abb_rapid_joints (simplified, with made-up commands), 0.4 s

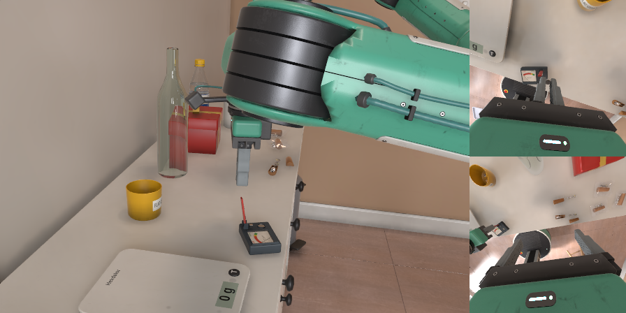R joints 129 55 -112 99 -67 97 -139, 557 -339 304, 0 0 -100, 0 -100 0, 110. L joints 101 7 -101 89 -80 81 -88, 553 -76 114, 0 1 -100, 21 -98 0, 10. Torso joints 549. Camera 442 701 441, 15 -93 -35, -98 -18 5
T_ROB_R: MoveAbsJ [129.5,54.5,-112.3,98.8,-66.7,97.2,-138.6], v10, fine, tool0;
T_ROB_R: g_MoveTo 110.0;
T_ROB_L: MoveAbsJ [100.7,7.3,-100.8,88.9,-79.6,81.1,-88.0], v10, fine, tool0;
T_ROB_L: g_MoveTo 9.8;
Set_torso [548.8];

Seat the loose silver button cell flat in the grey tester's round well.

T_ROB_L: MoveAbsJ [98.7,8.7,-103.3,96.8,-83.1,77.2,-80.8], v150, fine, tool0;
T_ROB_L: g_MoveTo 0.0;
